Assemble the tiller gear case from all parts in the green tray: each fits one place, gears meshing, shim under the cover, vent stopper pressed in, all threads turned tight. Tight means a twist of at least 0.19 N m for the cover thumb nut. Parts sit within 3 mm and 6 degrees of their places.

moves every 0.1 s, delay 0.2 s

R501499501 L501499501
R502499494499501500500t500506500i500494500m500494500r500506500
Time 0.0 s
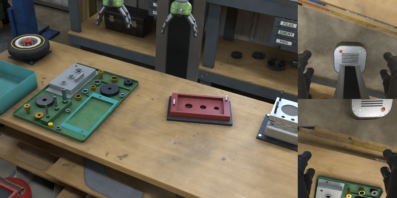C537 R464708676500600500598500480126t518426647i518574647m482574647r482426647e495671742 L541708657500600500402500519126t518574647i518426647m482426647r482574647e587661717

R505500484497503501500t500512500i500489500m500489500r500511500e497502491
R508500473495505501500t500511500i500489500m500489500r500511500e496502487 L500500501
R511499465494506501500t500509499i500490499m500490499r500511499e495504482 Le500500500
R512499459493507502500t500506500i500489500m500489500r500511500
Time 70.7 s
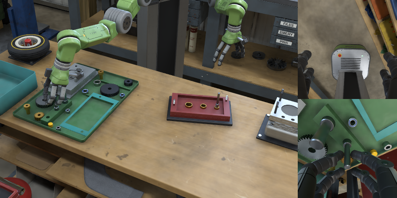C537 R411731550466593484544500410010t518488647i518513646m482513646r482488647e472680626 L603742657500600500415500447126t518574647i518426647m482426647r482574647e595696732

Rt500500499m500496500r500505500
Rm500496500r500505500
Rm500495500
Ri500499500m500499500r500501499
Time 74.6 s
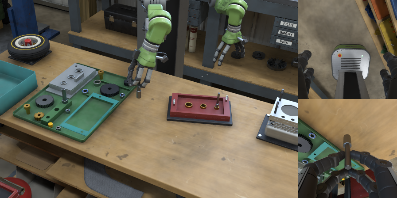C537 R495712555465593486538500407005t518491645i518511646m482506645r482496646e512692631 L603742657500600500415500447126t518574647i518426647m482426647r482574647e595696732

R556498506
R556498507500501499500
R555498507500502500500
R555499507
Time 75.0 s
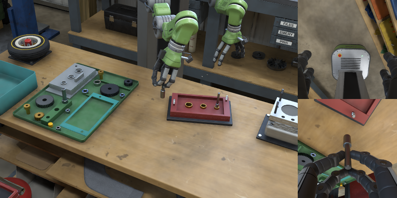C537 R515712556465593487536500407005t518491645i518511646m482506645r482496646e523689632 L603742657500600500415500447126t518574647i518426647m482426647r482574647e595696732

R555499506500501499500
R555500506500501499500
R553502506500501499500
R542509506
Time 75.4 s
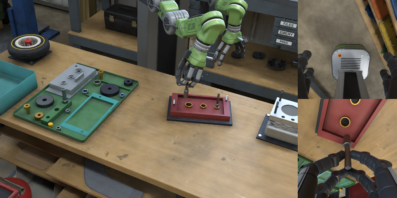C537 R541712558464593488533500406005t518491645i518511646m482506645r482496646e534684631 L603742657500600500415500447126t518574647i518426647m482426647r482574647e595696732

R528516504499501499500
R513517503
R504513502
R499507501
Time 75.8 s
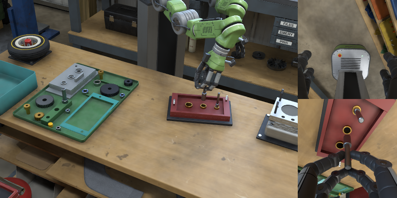C537 R557718558464593488532500405005t518491645i518511646m482506645r482496646e543683630 L603742657500600500415500447126t518574647i518426647m482426647r482574647e595696732

hold
hold
hold
hold
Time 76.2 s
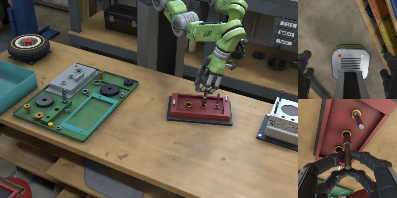C537 R557720558465593488532500405005t518491645i518511646m482506645r482496646e544685630 L603742657500600500415500447126t518574647i518426647m482426647r482574647e595696732

hold
R499499502
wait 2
R499498502
Re499481503
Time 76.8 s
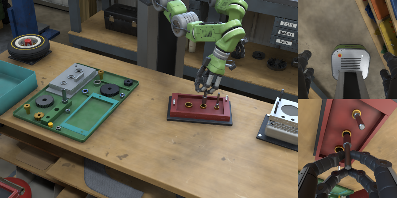C537 R557721559465593488532500405005t518491645i518511646m482506645r482496646e543686631 L603742657500600500415500447126t518574647i518426647m482426647r482574647e595696732

hold
hold
R499504501
R499508501500500499500
R499509501
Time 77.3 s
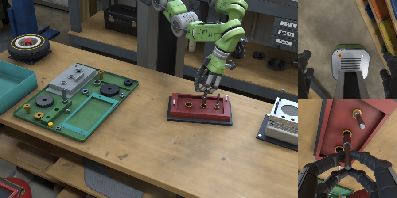C537 R557721559465593488532500405005t518491645i518511646m482506645r482496646e543686631 L603742657500600500415500447126t518574647i518426647m482426647r482574647e595696732

R499506501
R500505502
R500504502
hold
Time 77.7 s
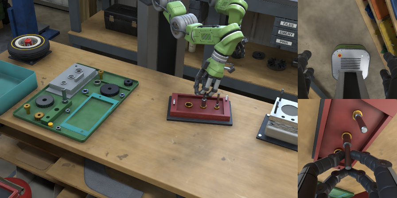C537 R557725559466593488532500405005t518491645i518511646m482506645r482496646e543688631 L603742657500600500415500447126t518574647i518426647m482426647r482574647e595696732

hold
hold
R500503501
R500506501
R499506502
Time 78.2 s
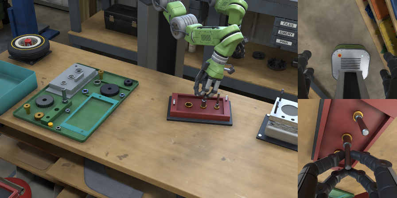C537 R557726559466593488532499405005t518491645i518511646m482506645r482496646e543689631 L603742657500600500415500447126t518574647i518426647m482426647r482574647e595696732

R499504502t500515493i500477489m500477488r500523487
Rt500505498i500492497m500492497r500508497
R500500501t500499500i500501500m500501500r500499500
Rt500499500i500501500
